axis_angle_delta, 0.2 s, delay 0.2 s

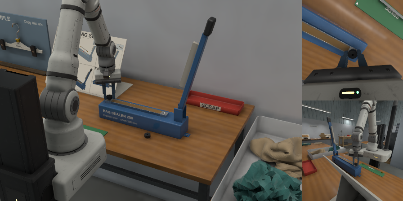R 470 58 900, -1 -1 -100, -55 84 0, 26. Base. Camera -928 -828 1803, 78 38 -49, 43 -90 -1

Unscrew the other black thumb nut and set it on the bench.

position: 0.0 0.0 0.1; rotation: 0.01 0.01 1.00 57.9; gripper: 1.7
base: 0.0 0.0 0.0
